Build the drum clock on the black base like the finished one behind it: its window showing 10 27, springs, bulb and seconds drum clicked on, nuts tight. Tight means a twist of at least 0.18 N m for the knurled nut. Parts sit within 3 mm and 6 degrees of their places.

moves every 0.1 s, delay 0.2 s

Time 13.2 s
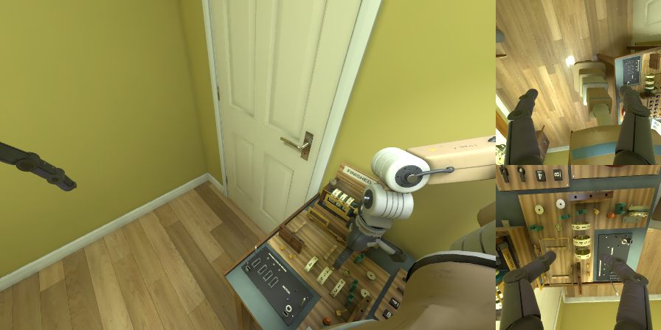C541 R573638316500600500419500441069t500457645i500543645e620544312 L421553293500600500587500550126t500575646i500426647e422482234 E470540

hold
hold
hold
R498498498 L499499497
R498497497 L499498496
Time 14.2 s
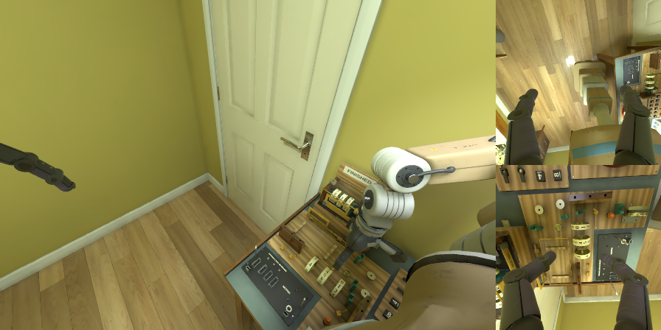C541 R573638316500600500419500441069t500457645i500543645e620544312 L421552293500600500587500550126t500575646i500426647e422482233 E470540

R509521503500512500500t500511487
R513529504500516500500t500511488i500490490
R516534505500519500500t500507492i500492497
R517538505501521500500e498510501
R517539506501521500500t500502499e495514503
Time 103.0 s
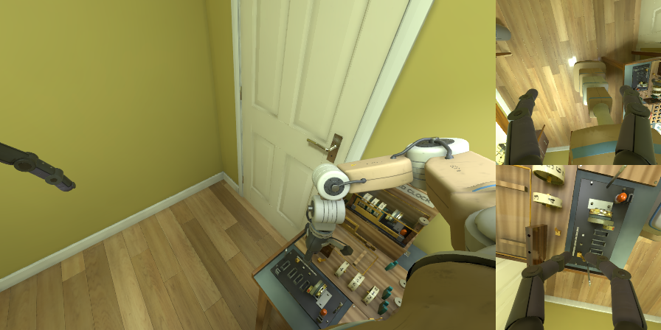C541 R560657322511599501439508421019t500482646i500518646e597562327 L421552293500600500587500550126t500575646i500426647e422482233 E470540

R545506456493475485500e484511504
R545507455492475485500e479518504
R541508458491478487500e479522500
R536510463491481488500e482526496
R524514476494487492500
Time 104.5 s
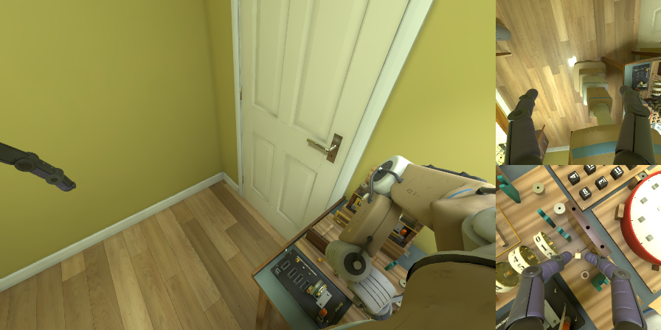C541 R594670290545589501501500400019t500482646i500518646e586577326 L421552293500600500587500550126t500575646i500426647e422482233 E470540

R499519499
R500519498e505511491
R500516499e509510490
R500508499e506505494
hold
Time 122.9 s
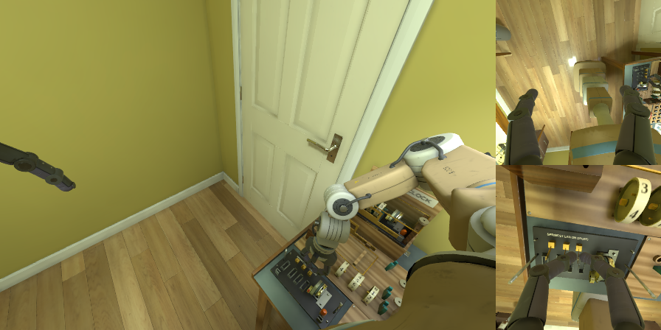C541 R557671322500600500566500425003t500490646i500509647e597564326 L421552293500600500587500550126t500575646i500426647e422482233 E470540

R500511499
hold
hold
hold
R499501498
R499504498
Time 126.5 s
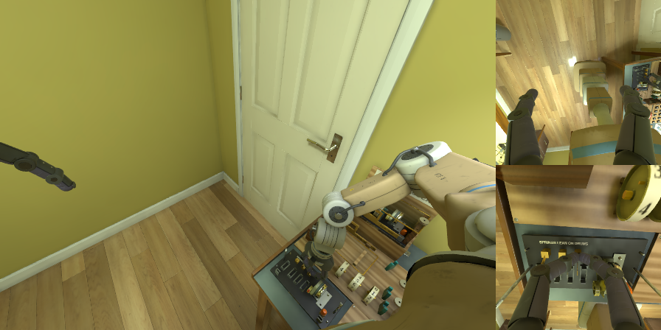C541 R557677322501600500564500423000t500494644i500507646e595567326 L421552293500600500587500550126t500575646i500426647e422482233 E470540

R496491508t500503499i500493497e497493505
R492492512t500501500i500495498e494495505
R489499510t500496501i500503501e489501505
R490502506e488504504
R495501502e494502502
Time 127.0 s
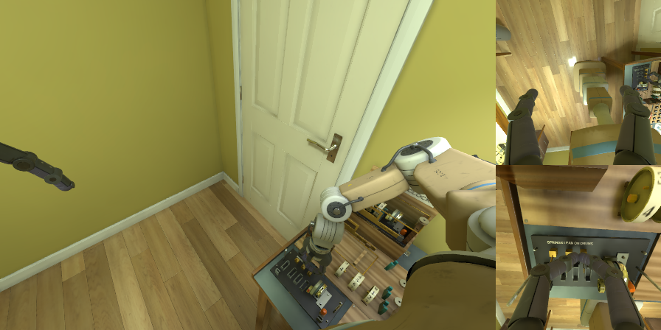C541 R555675326500600500564500423000t500493645i500506646e593566328 L421552293500600500587500550126t500575646i500426647e422482233 E470540

Rt500499501e498500501
hold
hold
R500501499
R500504499
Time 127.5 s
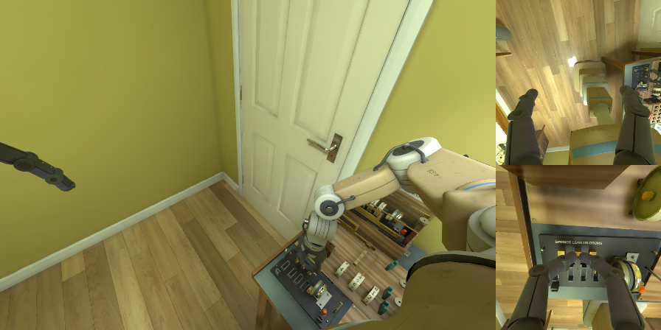C541 R553676327500600500564500423002t500490646i500509646e591566329 L421552293500600500587500550126t500575646i500426647e422482233 E470540

R500506498
R500507498
R500510498i500501501
R500513498
R500512498t500505498i500496499
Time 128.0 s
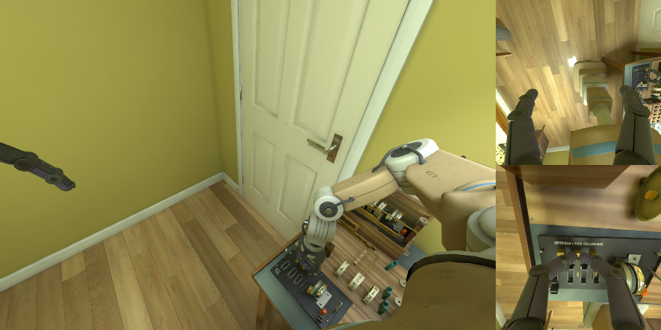C541 R553678328500600501564500423003t500490646i500509645e591568329 L421552293500600500587500550126t500575646i500426647e423482234 E470540

R500507499t500509496i500494499
R500499499500500501500
R500491499
R500491498
hold
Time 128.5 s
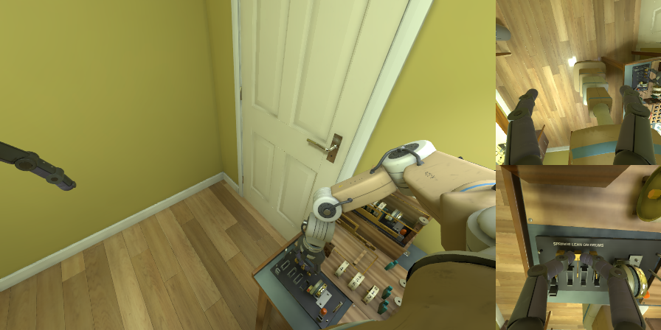C541 R553678327500600500564499423005t500488646i500510645e591567329 L421552293500600500587500550126t500575646i500426647e423482234 E470540

hold
Rt500497502i500503502
R499498500
R497495506
R494492512
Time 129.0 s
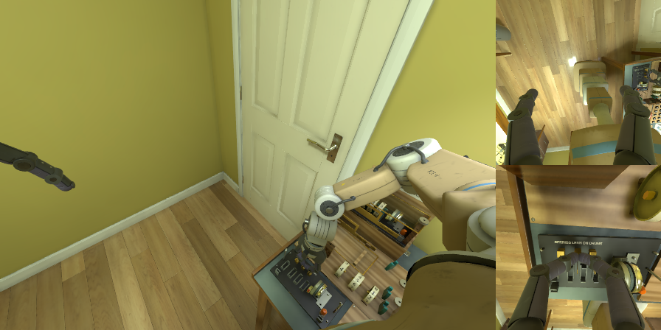C541 R553676327500600500564500423000t500492645i500508646e591567328 L421552293500600500587500550126t500575646i500426647e422482233 E470540

R490496512
R487501509
R490502504
hold
hold
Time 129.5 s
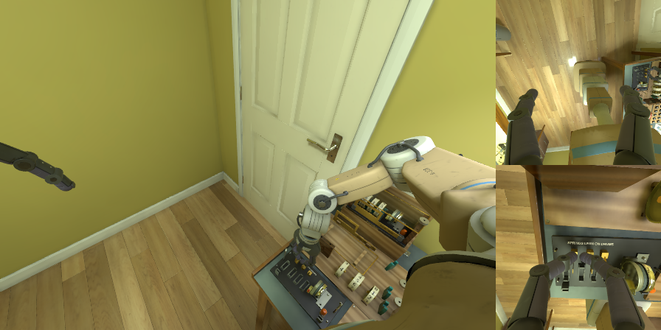C541 R548676332500600500564500423002t500490646i500509647e587567330 L421552293500600500587500550126t500575646i500426647e423482233 E470540

hold
R501501499
R501504499
R500506498
R500506498t500499500
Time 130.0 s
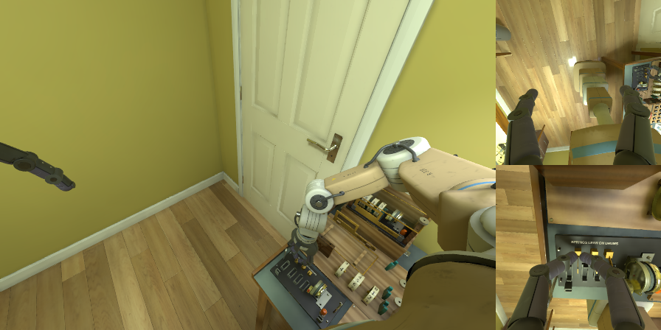C541 R548677333500600500564500423002t500490646i500509647e587567330 L421552293500600500587500550126t500575646i500426647e422482233 E470540

R501509498
R501512498
R502511497i500496499
R502507496t500506498i500489495
R501498497t500509496i500490496
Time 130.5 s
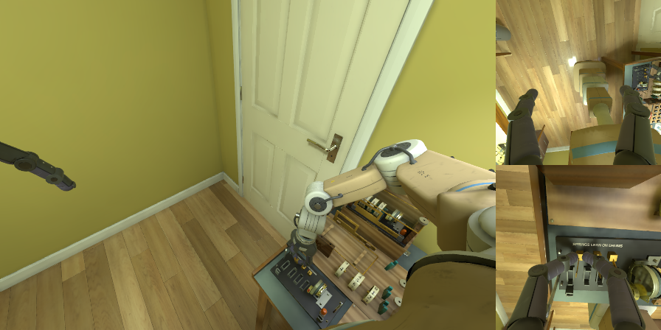C541 R548679333500600500564500423007t500487647i500511646e586569330 L421552293500600500587500550126t500575646i500426647e423482234 E470540

R501490498t500510496i500489497
R501489498t500510496i500487496
Rt500510496i500485494
Rt500511495i500483492
Rt500512495i500482491
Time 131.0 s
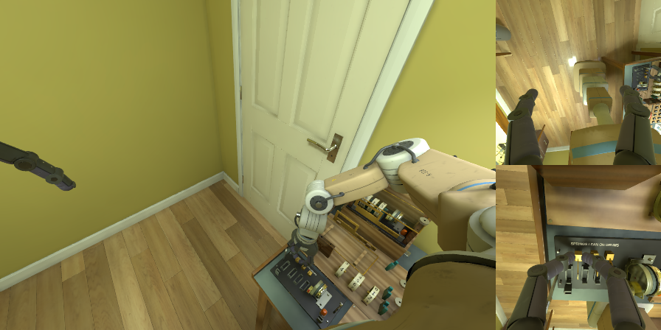C541 R548677332500600500564500423007t500488646i500511647e587567329 L421552293500600500587500550126t500575646i500426647e422482233 E470540

Rt500513495i500481491
Rt500513494i500480490
R500499499t500514494i500479490
R500501499t500515493i500478488
R499503498t500516493i500476488
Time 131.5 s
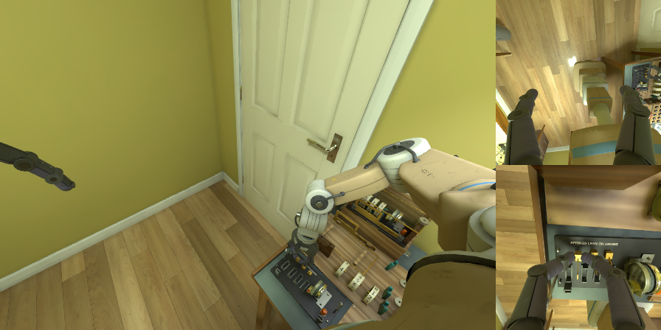C541 R548676332500600500564500423006t500488646i500511646e587567330 L421552293500600500587500550126t500575646i500426647e423482233 E470540

R499503498t500517492i500475487
R500503499i500474486
R500504499
R500503498
R500498499
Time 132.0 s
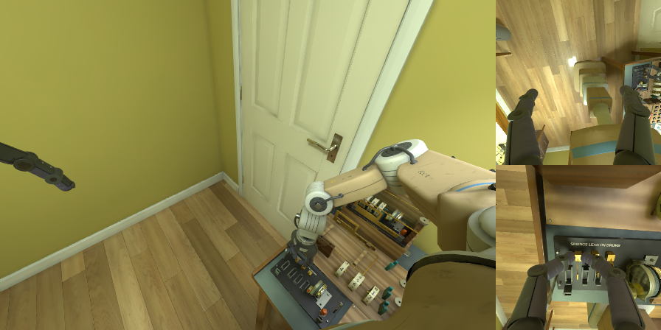C541 R548679333500600500564500423006t500488646i500510646e586569329 L421552293500600500587500550126t500575646i500426647e423482233 E470540

R500498498t500519491i500474486
hold
hold
hold
hold
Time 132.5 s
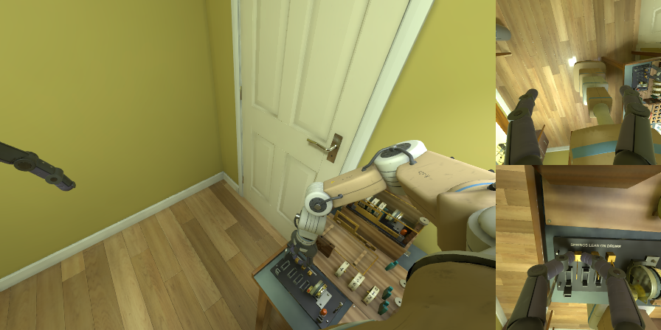C541 R548679333500600500564500423006t500488646i500510646e586569329 L421552293500600500587500550126t500575646i500426647e423482233 E470540

Rt500515493i500479489
Rt500506498i500491497
Rt500499500i500501500
Rt500497500i500503500
Rt500497499i500504500
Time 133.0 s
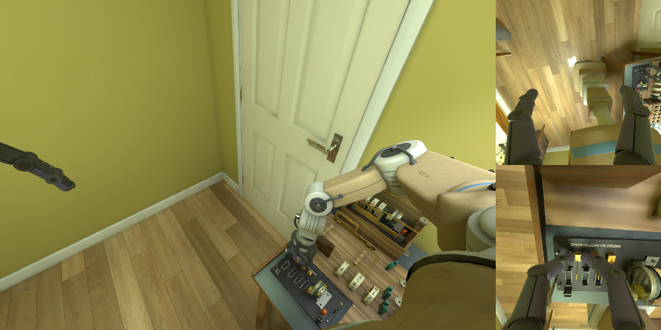C541 R548679333500600500564500423007t500486647i500510646e586569329 L421552293500600500587500550126t500575646i500426647e423482233 E470540

Ri500504500
Ri500504501
Ri500505501
hold
Ri500506501
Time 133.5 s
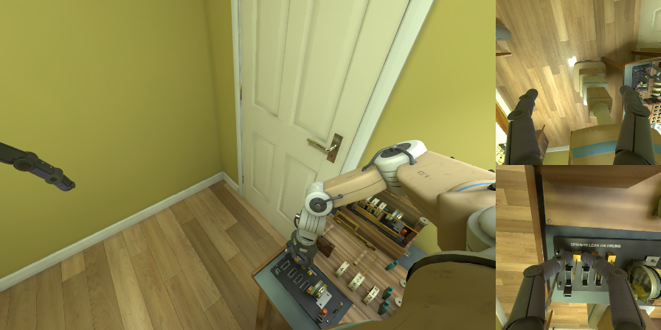C541 R548679333500600500564500423011t500483646i500511645e586569329 L421552293500600500587500550126t500575646i500426647e423482233 E470540

Ri500507502
hold
Ri500507502
Ri500508502
R501497498
R500492498i500509503
R500489499
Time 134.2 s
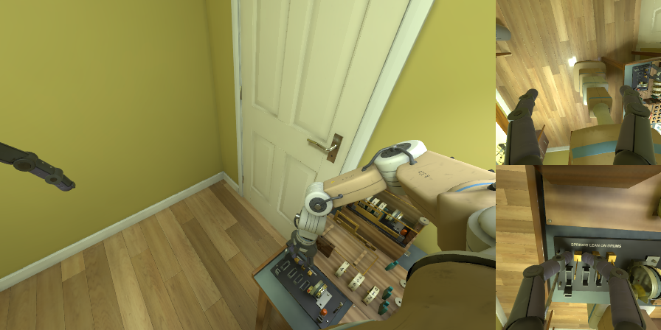C541 R548678333500600500564500423013t500483646i500513645e587568329 L421552293500600500587500550126t500575646i500426647e423482233 E470540

hold
Ri500499500
R499498499t500504500i500495499
Rt500505500i500492499
Rt500505500i500493499
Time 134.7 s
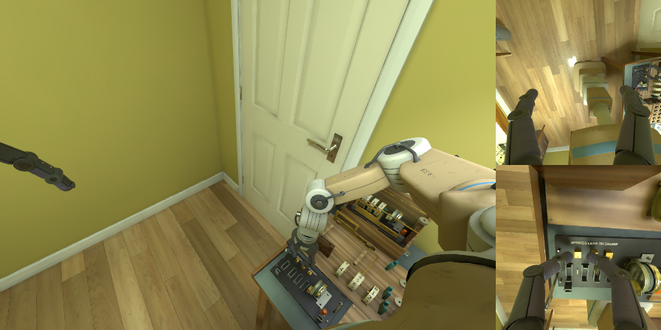C541 R548676333500600500564500423020t500483646i500520648e587567330 L421552293500600500587500550126t500575646i500426647e422482233 E470540

Rt500504500i500494500
Rt500507497i500489496
Rt500501500i500497500
hold
hold
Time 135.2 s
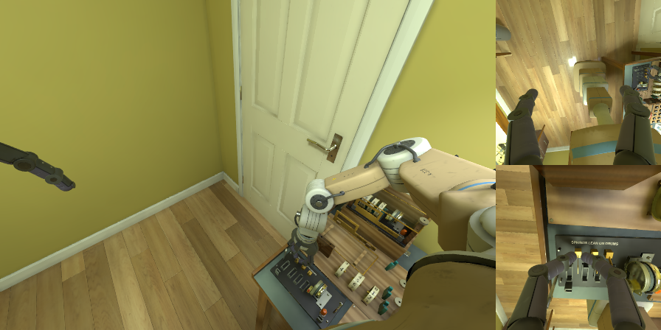C541 R548676333500600500564500423000t500492645i500508645e587567330 L421552293500600500587500550126t500575646i500426647e423482233 E470540

hold
R500501499
R500504499
R500506498
R499506499
R499508499i500501501
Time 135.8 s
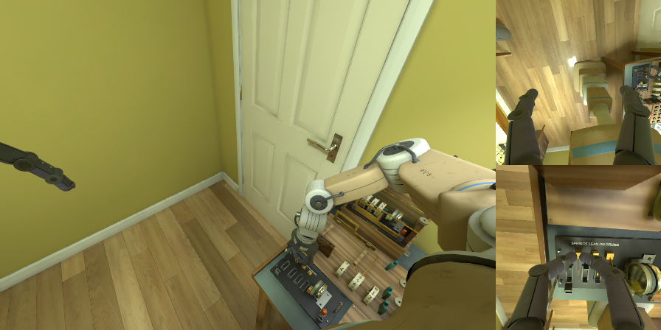C541 R548677333500600500564500423002t500490646i500509646e587568330 L421552293500600500587500550126t500575646i500426647e422482233 E470540

R500510499
R500511499t500504499i500495499
R500511498i500493499
R500511498t500506498
hold
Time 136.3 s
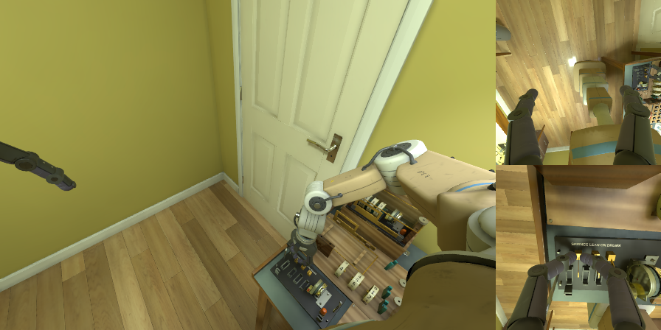C541 R548678334500600500564500423004t500489646i500510644e586569331 L421552293500600500587500550126t500575646i500426647e423482235 E470540

hold
hold
R500503499t500506498i500494499
R500499498t500502499i500497499
R501497498t500498500i500500499
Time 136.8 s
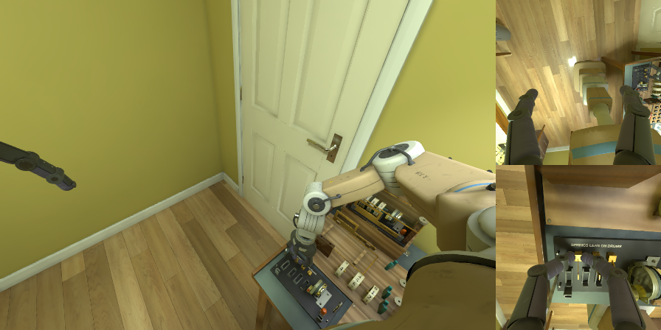C541 R548679333501600499564499423006t500488646i500511645e586569330 L421552293500600500587500550126t500575646i500426647e423482234 E470540

R500496498i500500499
R500493498
R500491498
Rt500498500
R499497499i500500501
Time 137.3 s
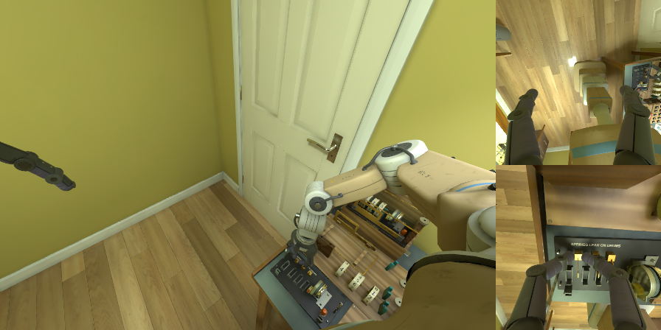C541 R548677333500600500564500423009t500486646i500512645e587568330 L421552293500600500587500550126t500575646i500426647e423482233 E470540

Rt500499500i500501502
Ri500502502
R500497499
R500487499
R500474498i500501500
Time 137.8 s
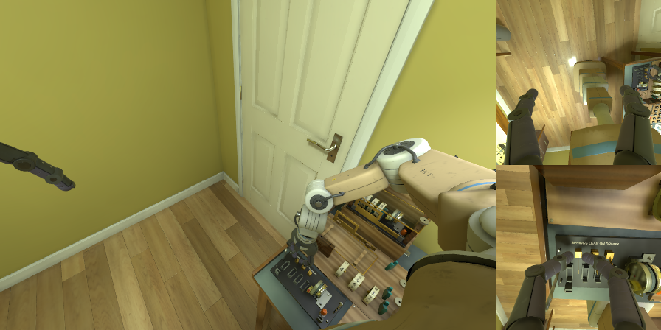C541 R548676333500600500564500423012t500484646i500514647e587567330 L421552293500600500587500550126t500575646i500426647e423482233 E470540

R503462494
R507457487t500495500i500506500
R515466474500499499500t500486500i500515500
R523480462500498499500
R530490451
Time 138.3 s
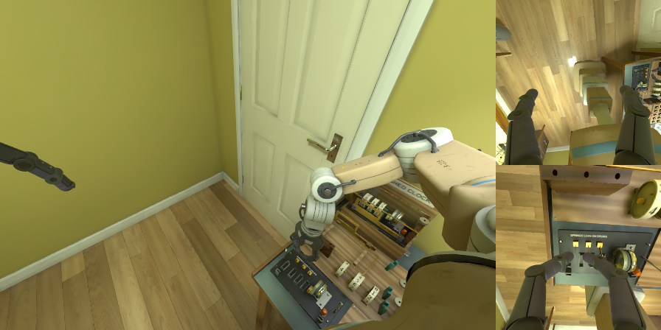C541 R550660329500600501564501423018t500482647i500517647e596558329 L421552293500600500587500550126t500575646i500426647e423482233 E470540

R533497447499498500500
R534499445499497500500e529497479
R534499445
R533499445500498500500
R532501445500498501500
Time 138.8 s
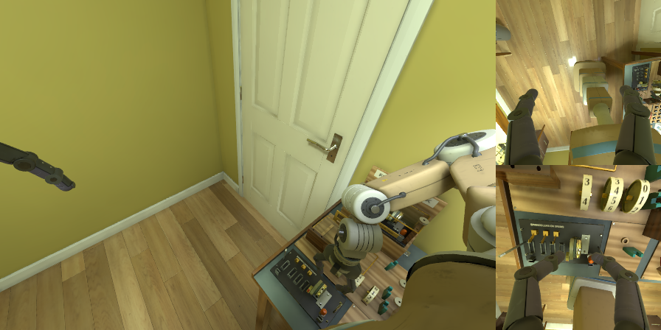C541 R567657303500600500567500426042t500471646i500529647e612557318 L421552293500600500587500550126t500575646i500426647e422482233 E470540

R528507452500498501500
R523515464500498500500
R515522479
R506523491
R501515496
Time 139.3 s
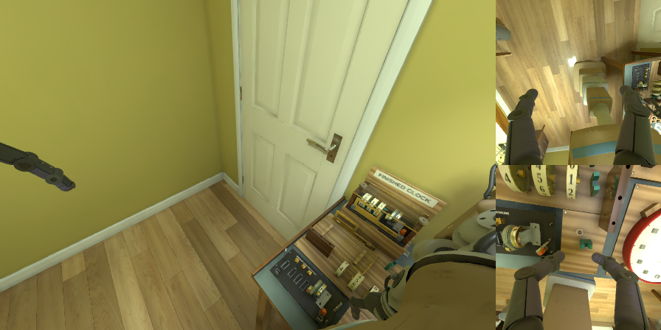C541 R582662280501600500569499428042t500471646i500529647e622558307 L420552293500600500587500550126t500575646i500426647e422482234 E470540

hold
hold
hold
R500508499
R499516499
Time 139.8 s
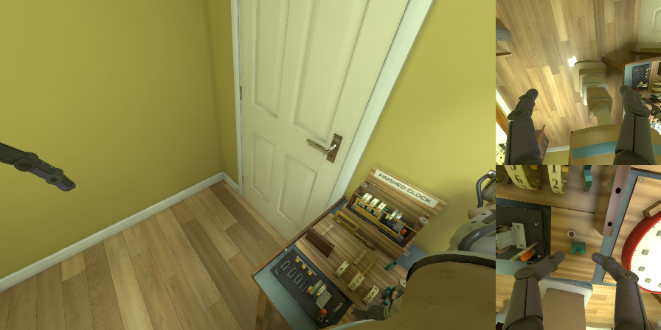C541 R583667278500600500569500428042t500471646i500529647e621561307 L421552293500600500587500550126t500575646i500426647e422482234 E470540

R499519499
R500518499
R500511498
R499502498
hold
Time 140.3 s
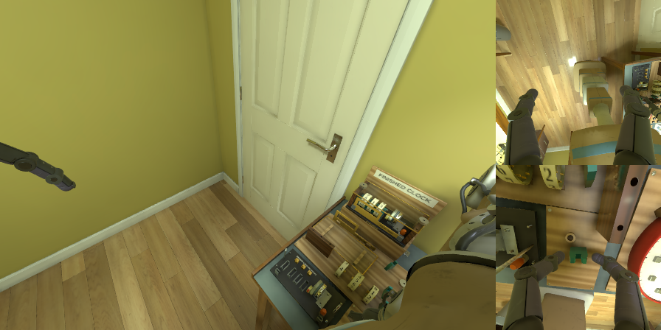C541 R583676278500600500569500428042t500471646i500529647e617568308 L421552293500600500587500550126t500575646i500426647e422482234 E470540

Rt500506500i500495500
hold
Rt500506500i500495500
Rt500506500i500495500
Rt500506500i500495500
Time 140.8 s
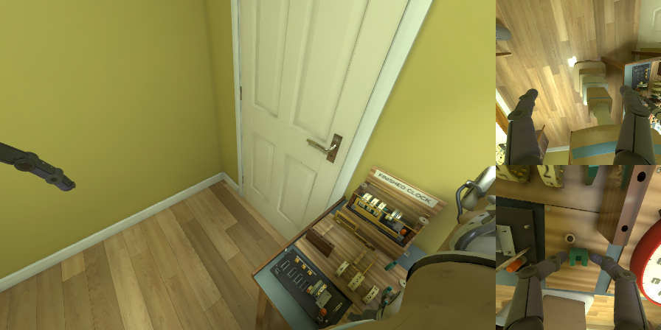C541 R583676278500600500569500428032t500476646i500525647e617568308 L421552293500600500587500550126t500575646i500426647e422482234 E470540

Rt500506500i500495500
Rt500504498i500495498
Rt500508496i500487495
Rt500512494i500480492
Rt500513495i500480493
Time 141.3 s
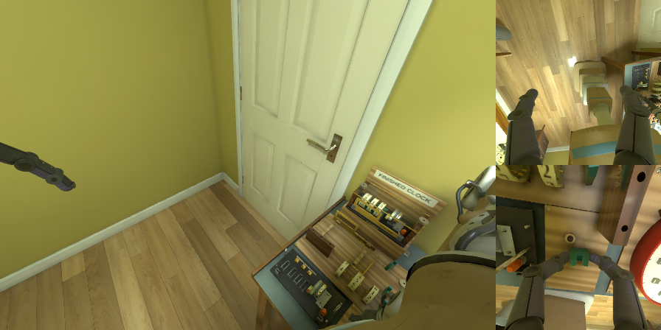C541 R583676278500600500569500428025t500480646i500522646e617568308 L421552293500600500587500550126t500575646i500426647e422482234 E470540

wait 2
R500486499
R500473501500499500500
R499466510501494500500
R496465522501488500500
R492472539500479500500
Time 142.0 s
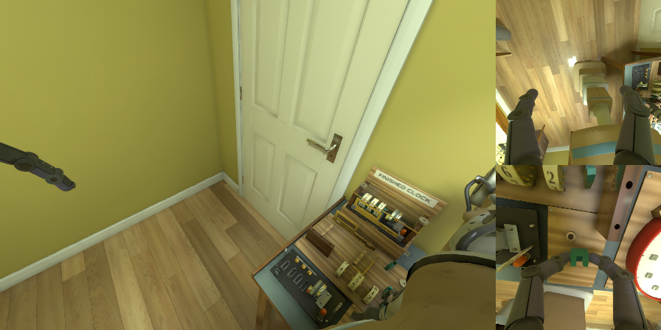C541 R582667281500600500572500431024t500481646i500522646e621560307 L421552293500600500587500550126t500575646i500426647e422482234 E470540

R488480553500470499500
R479487552500462499500
R466490545500456499500
R455493535500453499500
R450495525500453499500
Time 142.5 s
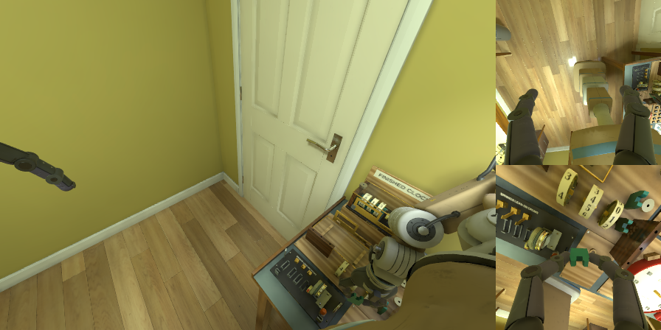C541 R575658302499600500597501474024t500481646i500522646e617555314 L420552293500600500587500550126t500575646i500426647e422482234 E470540

R449496521500454499500e448514536
R454499519501458499500e450509529
R465511514501469499500
R477524508500480500500
R489530503500490500500
